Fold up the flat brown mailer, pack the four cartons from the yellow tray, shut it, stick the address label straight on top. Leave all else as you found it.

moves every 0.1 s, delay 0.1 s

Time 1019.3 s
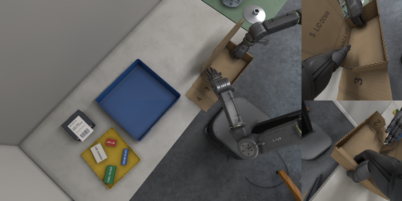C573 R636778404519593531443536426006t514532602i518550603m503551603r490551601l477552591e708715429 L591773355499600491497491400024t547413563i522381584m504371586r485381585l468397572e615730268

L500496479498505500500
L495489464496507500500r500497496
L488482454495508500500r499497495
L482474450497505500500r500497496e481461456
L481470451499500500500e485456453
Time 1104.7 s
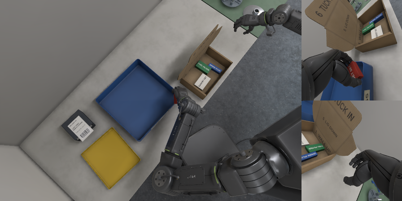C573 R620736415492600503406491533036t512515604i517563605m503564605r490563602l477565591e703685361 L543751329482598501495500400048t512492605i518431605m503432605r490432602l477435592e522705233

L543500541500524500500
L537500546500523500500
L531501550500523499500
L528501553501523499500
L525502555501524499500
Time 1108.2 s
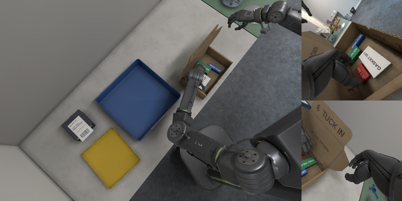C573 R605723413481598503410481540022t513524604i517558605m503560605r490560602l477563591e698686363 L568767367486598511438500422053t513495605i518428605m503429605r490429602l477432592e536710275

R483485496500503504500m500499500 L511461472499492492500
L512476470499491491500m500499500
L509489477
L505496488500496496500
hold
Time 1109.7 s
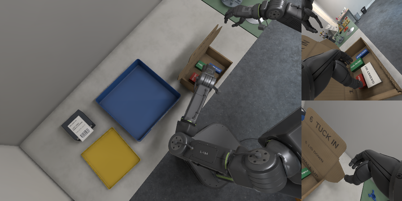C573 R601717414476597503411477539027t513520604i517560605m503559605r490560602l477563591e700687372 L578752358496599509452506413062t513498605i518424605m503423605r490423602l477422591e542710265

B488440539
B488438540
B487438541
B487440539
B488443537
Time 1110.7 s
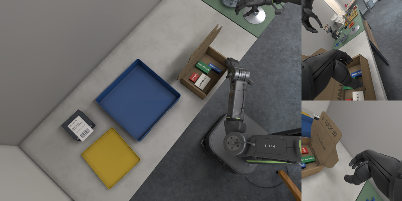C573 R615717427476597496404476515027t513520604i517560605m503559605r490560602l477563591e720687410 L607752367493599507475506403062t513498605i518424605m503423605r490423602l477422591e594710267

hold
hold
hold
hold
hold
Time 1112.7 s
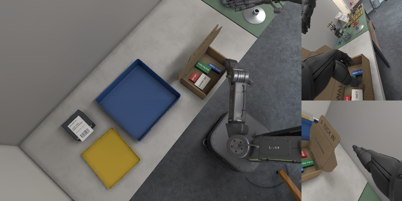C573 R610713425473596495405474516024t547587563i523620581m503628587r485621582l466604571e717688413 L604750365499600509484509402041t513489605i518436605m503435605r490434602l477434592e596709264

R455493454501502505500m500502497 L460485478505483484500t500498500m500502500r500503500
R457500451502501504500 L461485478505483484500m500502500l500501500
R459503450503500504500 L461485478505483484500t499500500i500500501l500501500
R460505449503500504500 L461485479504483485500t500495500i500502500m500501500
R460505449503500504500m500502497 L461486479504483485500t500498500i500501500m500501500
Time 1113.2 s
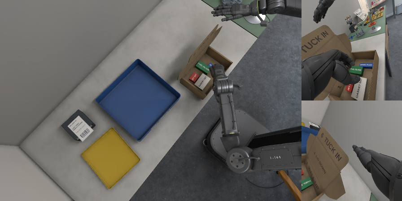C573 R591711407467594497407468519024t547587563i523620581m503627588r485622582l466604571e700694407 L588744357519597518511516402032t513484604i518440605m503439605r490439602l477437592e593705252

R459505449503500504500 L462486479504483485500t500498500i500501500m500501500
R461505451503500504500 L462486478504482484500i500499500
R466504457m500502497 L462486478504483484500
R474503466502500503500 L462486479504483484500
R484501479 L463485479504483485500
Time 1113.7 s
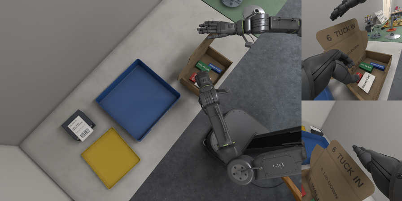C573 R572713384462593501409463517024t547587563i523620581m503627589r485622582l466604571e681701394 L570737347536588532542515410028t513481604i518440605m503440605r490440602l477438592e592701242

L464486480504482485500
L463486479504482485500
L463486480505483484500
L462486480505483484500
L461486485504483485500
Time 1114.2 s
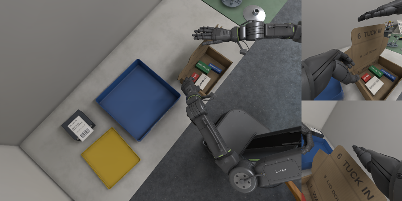C573 R569714381461592501409461517024t547587563i523620581m503627589r485622582l466604571e679702392 L556732339544577546564509424028t513481604i518440605m503440605r490440602l477438592e592699239

L460489503503486488500
L460492524502490492500
L473498539501495496500
L489502543
L506506538
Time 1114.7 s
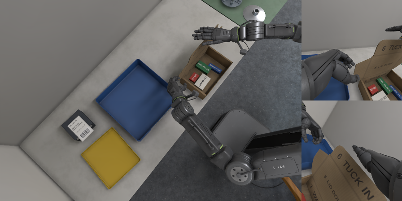C573 R569714381461592502409461517024t547587563i523620581m503627589r485622582l466604571e679702392 L539728342547567558577500437028t513481604i518440605m503440605r490440602l477438592e588698248

L516507531
L521508526
L521507523
L515505516
hold
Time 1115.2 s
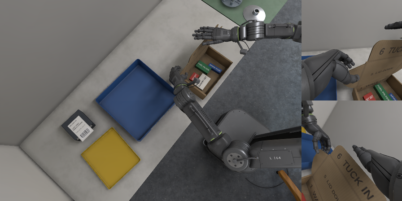C573 R569713381461592501409461517024t547587563i523620581m503627589r485622582l466604571e679702392 L543731356547567558578500437028t513481604i518440605m503440605r490440602l477438592e588700258

L503500503
hold
hold
Lt500497500i500503500m500503500r500503500l500502500
Lt500495500i500506500m500505500r500505500l500504500
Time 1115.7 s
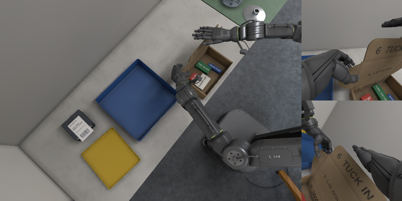C573 R569714381461592501409461517024t547587563i523620581m503627589r485622582l466604571e679702392 L545732358547567558578500437028t513481604i518440605m503440605r490440602l477438592e589701259

Lt500495500m500505500r500505500l500504500
Lt500496500i500506500m500505500r500506500l500505500
Lt500496500i500506500m500505500r500506500l500505500
Lt500496500i500506500m500505500r500506500l500505500
Lt500496500i500506500m500505500r500506500l500505500
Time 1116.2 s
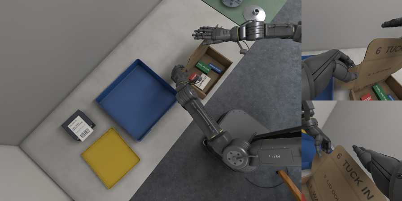C573 R569714381461592501409461517024t547587563i523620581m503627589r485622582l466604571e679702392 L545732358547567558578500437013t513474605i518450606m503448605r490449602l477446592e589701259

Lt500496500i500506500m500505500r500506500l500505500
Lt500495500i500506500m500505500r500506500l500505500
Lt500495500m500506500r500505500l500505500
Lt500495500l500505500
Lt500494498i499505498m500501499r500502499l500508500
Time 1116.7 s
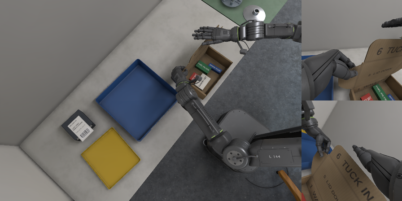C573 R569714381461592501409461517024t547587563i523620581m503627589r485622582l466604571e679702392 L545732358547567558578500437001t513469605i518456606m503456606r490456603l477453592e589701259

R502501499 Lt501484493i499510496m500502497r500503498
R506506498 Lt503475488i499514494m500505496r500504498
R510512496501500501500 Lt503474487i499515493l501502499
R513517495 Li500516493m501506498
R514518494502500502500
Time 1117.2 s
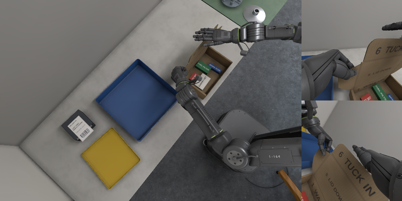C573 R571716380460592502410461517024t547587563i523620581m503627589r485622582l466604571e681703391 L545732358547567558578500437000t513467604i515457605m503457604r489458602l476460592e589701259

R515516492504500505500 L503500501r501504498
R516514489506500507500e520515494 L505501503l500501500
R518515487508500511500
R520519485510500513500i500500501
R520525485511499513500i500499501 Lm500504497r501502499l501501499
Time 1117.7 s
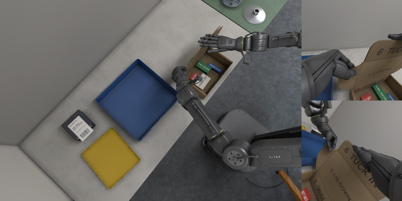C573 R577722376451587509414451513025t547587563i523621580m502629586r485622582l466604571e689709389 L545732358547567558578500437000t513468604i516458605m504458605r489458602l476460592e589701259

R518530486510499512500i500499502m502500499 L502501503
R514535489509500509500i500498503m502497502 Lt503473487i500513494m500503498
R510538493507500507500i500497504m503497503
R506539496505500504500i500496505
R503537499503500502500i500496505m502496503l500499501 Li500516493
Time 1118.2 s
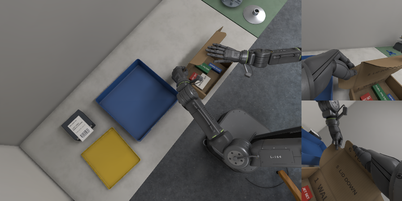C573 R583733371437575520424435505027t547587563i523623579m504630584r485622582l467604570e701720377 L545732359546567558578501437000t513467604i516457606m504457604r490458602l476460592e589701260

R500533501502500501500i500496504m501498500l500499501 Li500518492m500505498
R498526502
R499506501500501498500m500500497
R501482501498501496500m499499500
R502458504495501494500i499497504
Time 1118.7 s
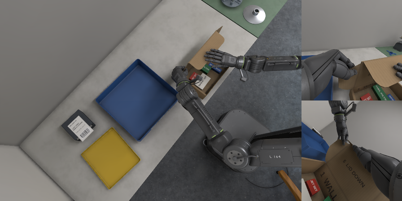C573 R583742371435573522426433503025t547587563i523621580m505628585r485622582l466603571e703724368 L545732359546567558578501437000t513467604i517457606m503457605r490458602l477460591e589701260

R504447509493500491500i499497504m499500502e489474553
R516455523493500491500e501470557
R530470537494499492500i499499501m500500501e519470555
R541484548495500493500i500501498m500501499e535470549
R545490553496500494500i500502497m500501499
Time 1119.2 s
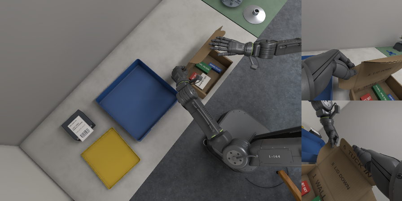C573 R588726379443581515419442509023t547587563i522618584m504628587r485622582l467603572e704715387 L545732359547567558578500437000t514467604i517457606m503457605r490458602l477460591e589701259

R546492554496500495500
R546493554496500495500
R545493553496500495500
R544494552496500495500
R538494546496500496500
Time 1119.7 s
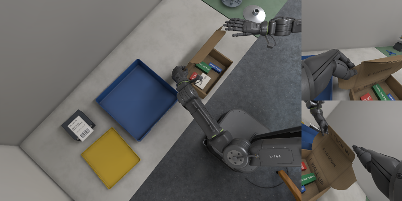C573 R608723402450586511415449512025t547587563i522620581m504629585r485622582l467603572e722701404 L546732359547567558578500437000t514467604i517457606m503457605r490458602l477460591e589701259

R531495537497500497500 Lt501475488i499516492m500504498r500502499l501500500
R520497523
hold
hold
hold
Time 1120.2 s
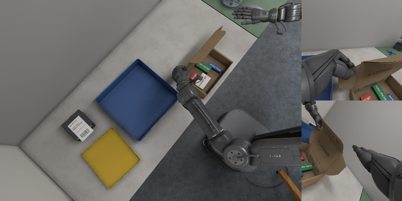C573 R618722414452588508413452513025t547587563i522620581m504629585r485622582l467603572e733688410 L546732359547567558578500437000t513467604i517457605m503457605r490458602l477459592e589701259

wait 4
R500500498
hold
hold
hold
Ll499500500
hold
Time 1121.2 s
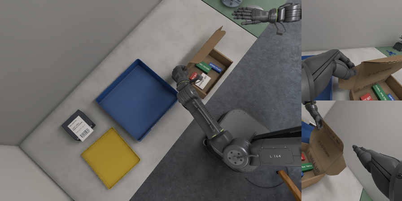C573 R617722414453588508413452513025t547587563i522620581m504629585r485622582l467603572e733688410 L546732359547567558578500437000t513467604i517457605m503457605r490458602l476459592e589701259

Rt503499501i500499502
Rt516484509i499492509m500495505r500498502
Rt518460525i497482517m500485513r501491509l502498503
Rt499437536i496474519m500472517r503482515l504495507
Rt463425532i497481512m499472513r503475516l507489511 Lm501503499l501501500
Rt451441517i498486507m499480507r502484509l508488511
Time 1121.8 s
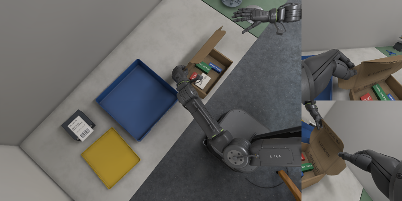C573 R617722414453588508413452513052t560538594i519599600m504607601r487608594l470599576e733688410 L546732359547567558578500437000t513467604i517457605m503457605r490458602l476459592e589701259

Rt466468504m500488503r501487505
Rt484484498m500494501l503496503
Rt494493498r501495502l501498502
R500500501498501500500t495505500i500495502m500493500r501493501l501495503 Lt500487495i500509497m500502499r500501500
R499501503494502500500t497513500i500489501m500488499r500488500l501491505 Lt501500500i500501500m500501500r500501500
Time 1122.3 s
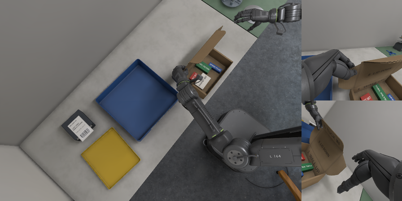C573 R617722414453588508413452513081t515491604i518589604m503590606r489590602l476588586e733688410 L546732359547567558578500437000t513467604i517457606m504457605r490458602l477459592e589701259

R497501507489504500500t498514501i500488501m500489500r500488500 Lt500501500i500499500m500499500r500499500l500499500
R495502510484506501500t499511500i500490500m500489500r500489500l500492503 Lt500501500i500496501m500498500r500498500l499498500
R494503512481507501500t500512500i500490500m500488500r500488500l500490502 Lt499501499i500495500m500497500r500497500l500497500
R494504512479508502500t500511500i500490500m500488500r500488500l500490501 Lt500501499i500496499m500496500r500497500l500497500
R494503512479508502500t500510500i500490500m500488500r500488500l500488501 Lt499508500i500489500m500491500r500491500l500488500
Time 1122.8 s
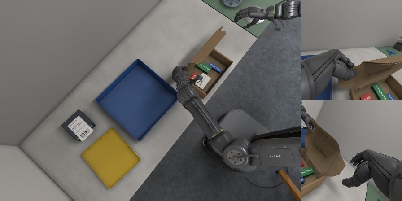C573 R615723417452588494415456529047t513511605i517571606m503571605r489571602l477573591e731687411 L546732359547567558578500437003t513470604i517455606m504454605r490455602l477457592e589701259

R494503512479508501500t500503500i500490500m500495500r500495500l500494500 Lt499509500i500488500m500490500r500493499l500485500
R493503512480508501500t500503500i500494500m500495500r500495500l500495500 L500500497501498499500t500506500i500491499r500493500l500489500
R493503512480508501500t500503499i500497499m500498499l500497500 L498501495503496498500t500502500i500497499r500494500l500494500
R494504512480508501500t501511497i500495498m500496499e488496504 L496503491504494497500
R494504512479508501500t500501500i500498500m500499500e488496504 L495505488506492496500
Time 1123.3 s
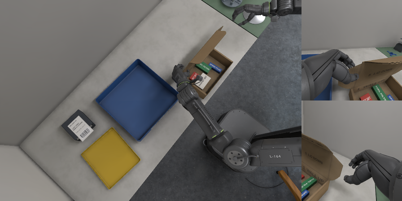C573 R612725422449582473420467550028t513519604i517560605m503561605r490561602l477563592e727687412 L545733359546565560579500439022t513478604i517444605m504444605r490445602l477442592e589702259

R494504512479508502500t500505499i500496500m500499500e488497504 L494506487506491496500
R494504512480508502500t499495502i500502501m500500501 L495506488506491496500e506506490
R494504512480508501500t500496500 L496504491505493497500e504503493
R494504512480508501500t500496500
R493507510480508501500t500499500 L500500498
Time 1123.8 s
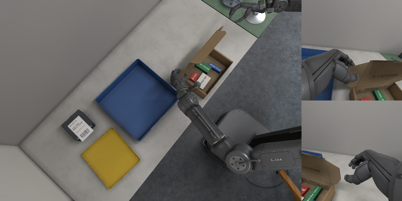C573 R609726427443570456428484567027t513520604i517559605m503560606r490560602l477562592e723686413 L543735355542558570586500449022t513478604i517444605m504444605r490443602l477442592e592704254

R491512507480508501500
R489518502484507501500
R488523495
R489521491496502501500
R494514492
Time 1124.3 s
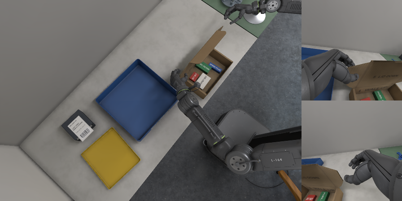C573 R604733428438557446434500575028t513519604i517559606m503560606r490560602l477562592e717691411 L543735355542557571586500449022t513478604i517444605m504444605r490443602l477442592e592704254

hold
hold
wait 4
R501498500
hold
hold
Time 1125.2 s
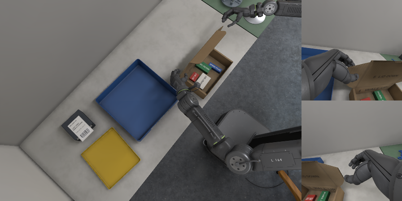C573 R603735427438557446434500576028t513519604i517559606m503560606r490560602l477562592e715693409 L543735354542557571586500449022t513478604i517444605m504444605r490443602l477442592e592704254

hold
hold
R500499498e498508495
Re497517489
Re496525482
R501499499e494528478
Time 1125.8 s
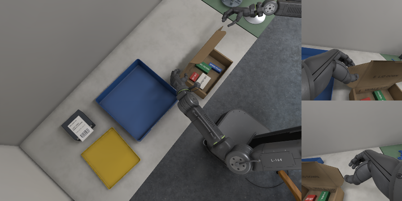C573 R603735427438557446434500575028t513519604i517559606m503560606r490560602l477562592e715695408 L543735354542557571586500449022t513478604i517444605m504444605r490443602l477442592e592704254

Re492529476
Re489529474
Re487527473
hold
Re492510489
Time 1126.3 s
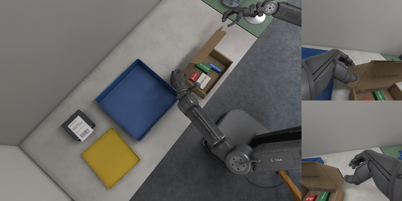C573 R603735427438557446434500575028t513519604i517559606m503560606r490560602l477562592e712707398 L543735354542557571586500449022t513478604i517444605m504444605r490443602l477442592e592704254

hold
hold
hold
R496499493t500501500i500498500m500498500r500499500l500499500
R490499486500501500500t500503500r500497500l500497500 L502499499
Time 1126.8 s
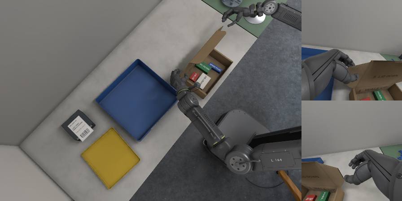C573 R603735427438557446434500576028t513519604i517559606m503560606r490560602l477562592e711710395 L543735354542557571586500449022t513478604i517444605m504444605r490443602l477442592e592704254

R485499480t501510498i500494499m500497499
R483499478t500502500i500498500 L502499499500499500500
R484499478500501500500m500499500 L502500499
R485499480500501500500i500502500
R490499486
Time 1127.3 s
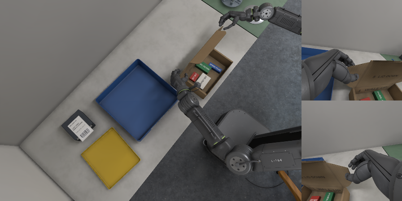C573 R597735420437557447435500576020t513524604i517556605m503557605r490557602l477559592e708711393 L543735354541557571586500450022t513478604i517444605m504444605r490443602l477442592e592704253

Rt500499500
hold
hold
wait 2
Rt500502500i500498500m500497500r500497500l500497500 Lt500497500i501502500m499502500r500502500l500504500
Rt500504500i500496500m500495500r500495500l500495500 Lt500495500i501504500m499504500r500504500l500506500
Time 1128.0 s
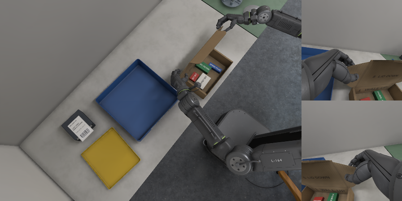C573 R594735417437557447436500577022t513522604i517557605m503557605r490557602l477559592e706712392 L543735354541557571587500450022t513478604i517444605m504444605r490443602l477442592e593705253

Rt500504500i500496500m500495500r500495500l500495500 Lm500504500r500504500l500506500
Rt500504500i500496500m500495500r500495500l500495500 Lt500496500i500504500m500505500r500504500l500507500
Rt500504500i500496500m500495500r500495500l500495500 Lt500496500i500504500m500505500r500504500l500507500
Rt500504500i500496500m500495500r500495500l500495500 Li500504500m500505500r500504500l500507499
Rt500504500i500495500m500494500r500494500l501494500 Lt500496500i500504500m500505500r500505500
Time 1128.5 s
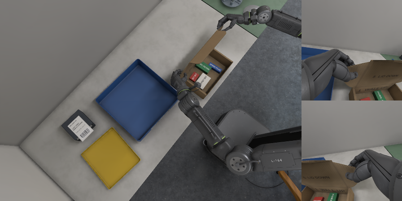C573 R594735417437557447436500577010t513527604i517551605m503549606r490550602l476552592e706712392 L543735354541557571587500450010t513472604i518449605m503450605r490449602l476451592e593705253

Rt500504500i500495500m500494500r500494500l501494500 Lt500496500i500504500m500505500r500505500
Rt500504500i500495500 Lt500496500i500505500m500505500r500505500
Rt500499500i500495500m500499499r500499499 Lt500501500i500505500m500500499r500500499
Rt500506498i500498499m500498499r500498499l500496500 Lt500497499i499501499m500501499r500501500l500503500
Rt501512496i500497498m500497498 L502499500t501491497i499502499m500503499
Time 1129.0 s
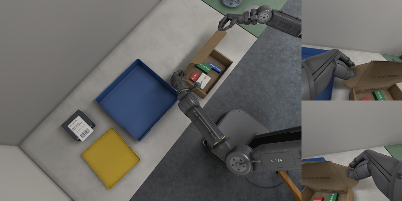C573 R594735417437557447436500577001t513530605i517544606m503544606r489544603l477544592e706712392 L543735354541557571587500450001t513470605i518456606m503455606r489454602l476456591e592704253

Rt502516494i500495497m500495498 Lt502485495i499504498m501504499r500501500
Rr501497499 Lt502485494i500506497m501505498r501503499
Ri499494497m501494497l500499500 Lt501486495i500507497m501506497r501504498
Rt501514495 Lm500506497
hold
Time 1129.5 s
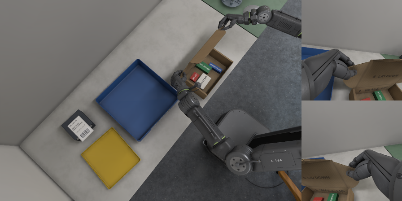C573 R594735417437557447436500577000t513532604i518543605m503543606r489544603l477541592e706712392 L543735354541557571587500450000t513467604i518456605m504455606r490454602l477459591e593705253

Lr500502499
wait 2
R501499499500501500500 L501499499500499500500
R503499497500505500500 L503499498500495500500
R504499495500509500500 L506499497500490500500
R506499492500514500500 L511499495500484500500
R507499490500517500500 L514499495500480500500
